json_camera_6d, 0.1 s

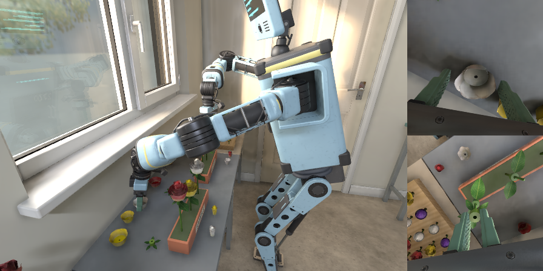R 31 -45 1105, 3 92 39, -50 35 -79, 16. L -257 268 836, -15 92 36, 16 38 -91, 76. Base. Camera 590, -3 -92 -39
{"right": {"position": [0.031, -0.045, 1.105], "rotation": [0.863, 0.169, -0.476, -0.503, 0.353, -0.789], "gripper": 0.016}, "left": {"position": [-0.257, 0.268, 0.836], "rotation": [0.976, 0.083, 0.201, 0.156, 0.379, -0.912], "gripper": 0.076}, "base": [0.000, 0.000, 0.000]}

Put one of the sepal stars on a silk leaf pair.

{"right": {"position": [0.032, -0.030, 1.112], "rotation": [0.863, 0.169, -0.476, -0.503, 0.354, -0.788], "gripper": 0.014}, "left": {"position": [-0.257, 0.268, 0.836], "rotation": [0.976, 0.083, 0.201, 0.156, 0.379, -0.912], "gripper": 0.076}, "base": [0.000, 0.000, 0.000]}
